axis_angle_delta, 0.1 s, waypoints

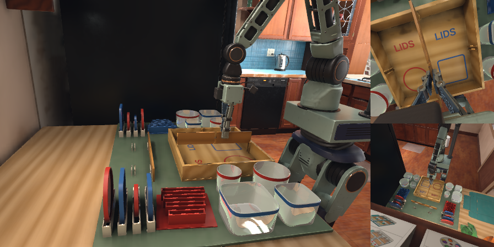R 404 2 100, 2 -1 -100, 0 -100 1, 5. Base. Camera 718 786 408, -20 -93 -32, -98 19 4

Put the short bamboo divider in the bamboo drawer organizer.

position: 0.1 0.0 -0.6; rotation: -0.03 -1.00 0.03 1.2; gripper: 0.0
base: 0.1 0.1 0.0
